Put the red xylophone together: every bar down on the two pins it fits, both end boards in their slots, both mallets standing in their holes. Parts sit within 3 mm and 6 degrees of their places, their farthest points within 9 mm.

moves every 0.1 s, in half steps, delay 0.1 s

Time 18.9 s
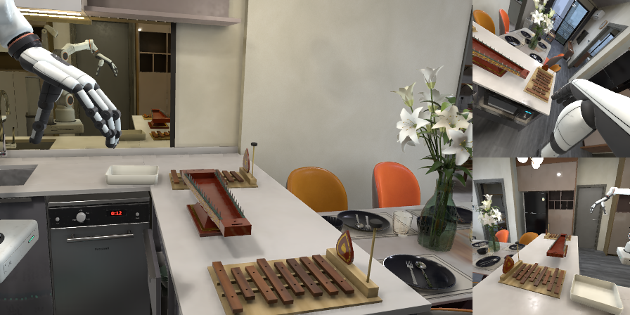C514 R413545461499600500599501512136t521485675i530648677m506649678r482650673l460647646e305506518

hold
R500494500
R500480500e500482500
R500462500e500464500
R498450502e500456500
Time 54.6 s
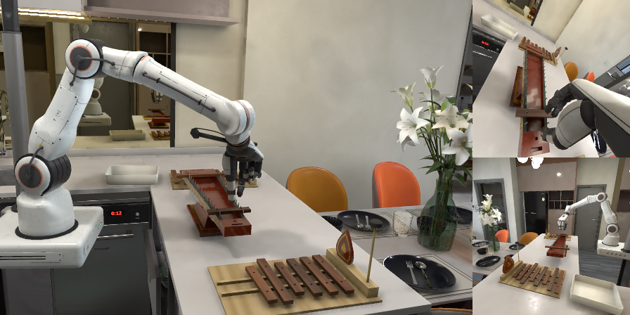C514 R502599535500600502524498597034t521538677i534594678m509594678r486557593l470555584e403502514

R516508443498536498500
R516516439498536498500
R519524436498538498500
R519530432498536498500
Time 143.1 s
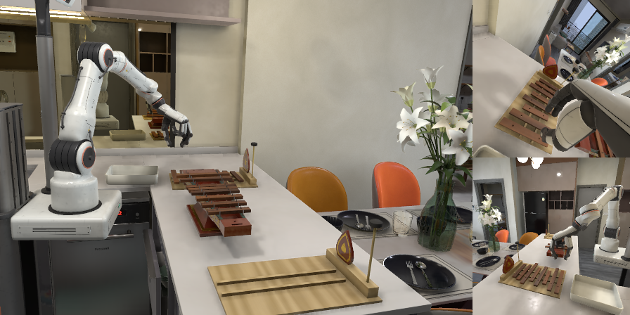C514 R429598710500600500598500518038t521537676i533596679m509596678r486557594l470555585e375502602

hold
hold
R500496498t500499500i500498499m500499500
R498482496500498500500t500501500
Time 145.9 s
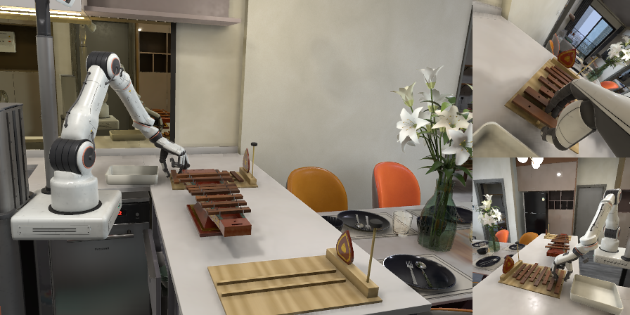C514 R427637709503600501597497526034t521539676i533594678m509594678r486557594l470555584e377509615

R486498495
R501498490
R515500488
R515508489
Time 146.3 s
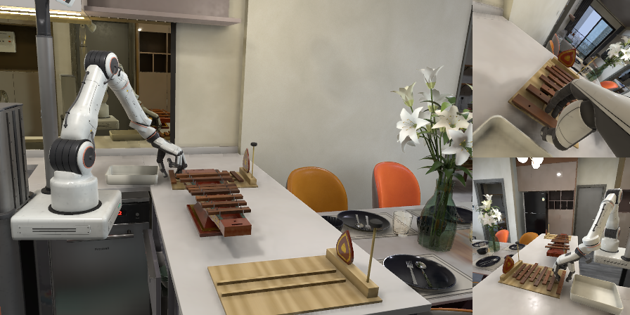C514 R425637708504600501597496526034t521539676i533594678m509594678r486557594l470555584e376508614

R504514496
R498510498
R498506498
hold
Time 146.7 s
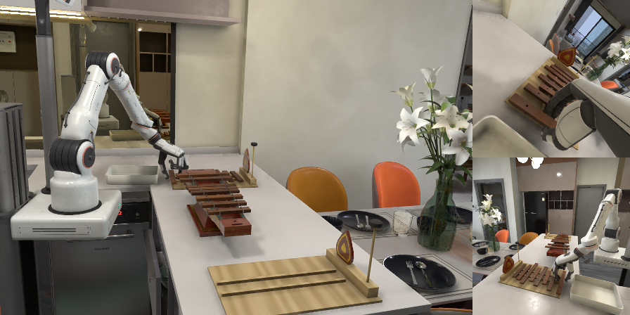C514 R426638707504600501597496526033t521539676i533594678m509592677r486557594l470555584e377509614

Rm501503501
Rt500502501i500496500m500499501
Rt500508501i500494500m500493501
Rt500510500i500494500m500496501
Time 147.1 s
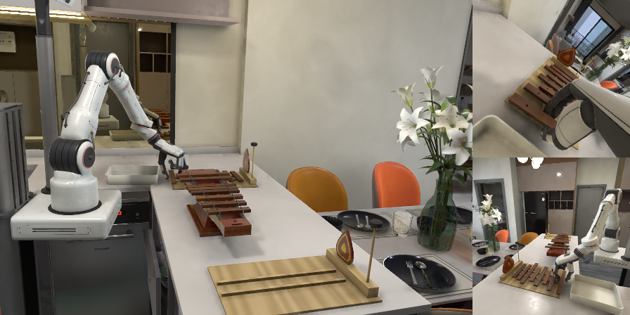C514 R426638707504600501597496526031t521540677i533592678m509591677r486557594l470555584e377509615

Rt500506500i500494500m500495500
Rt500505498i500497499m500497499
Rt501515495i499492497m500492497r500500497l501501497
R500498498t502525491i498489496m499489495r500500496l501501496
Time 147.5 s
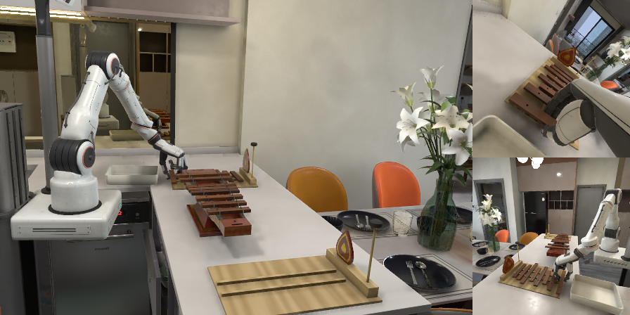C514 R426639707504600501597496526022t521544677i534588679m509587678r486557594l470555584e377509615

R500478496500508502500t502525492r500500496
R503452494500516502500t502526491i498488496m499488494r500500496l501501496
R505424488500526502500t503526491i498487496m500487495r500500496
R510410479500534502500r500500496l501501497
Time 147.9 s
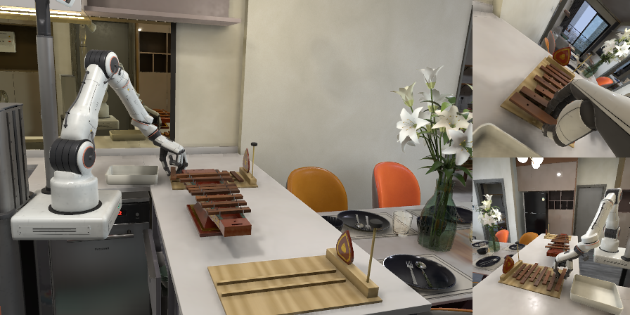C514 R427632706503600500598497518019t521546676i533587678m508587677r486557588l470557579e377508613

R513412467500536500500r499501496l500501497
R520420458500538500500t502526491r499501496l500501497
R525432450498538502500
R530442445498538502500t502525492r500501496l500501497
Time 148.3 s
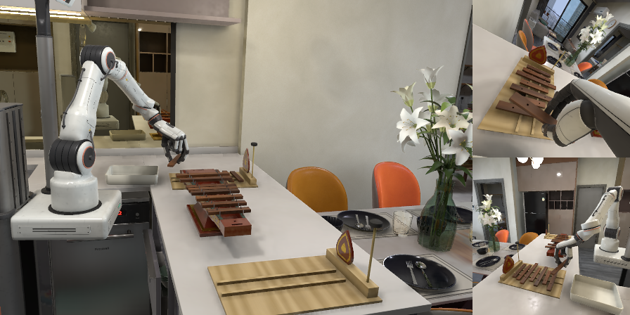C514 R430616700503600501600497494019t522547676i533587678m509587678r486558584l470558576e376504607

R535450435498540500500
R537458429498540500500
R540466424498538500500t502524492i499489496m499489495r500502499l500501499
R543472418498538500500
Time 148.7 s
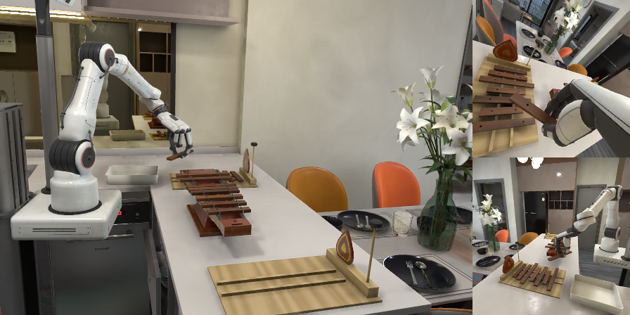C514 R438605685502600500593498462019t522546676i533587678m509587678r486558580l469559573e377502602

R547480412498540500500t502523492r499502499
R550484409498540500500r499502499
R552490403498540500500t502524492
R553494399496540500500
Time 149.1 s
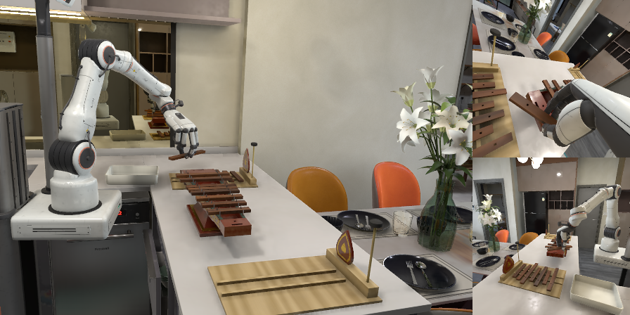C514 R448601667502600499578498438019t522546676i534587678m509587678r486561579l469560572e379499596

R555500397496538500500t502525492m499488495
R555502399498536500500
R555506395498538500500
R553508397496538500500
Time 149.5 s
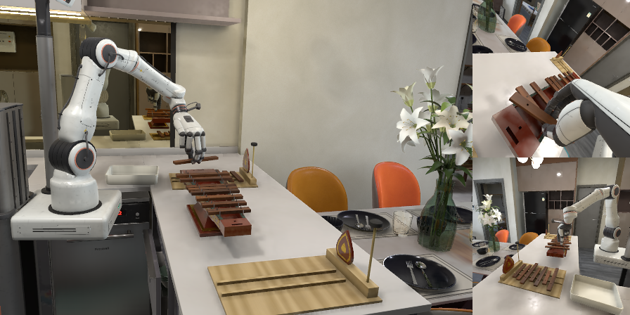C514 R459601646501600499558499418019t522546676i534587678m508587678r485561579l469560572e382498590

R553512397496536498500
R550516405496534498500
R538520427496526500500
R525522452496516498500
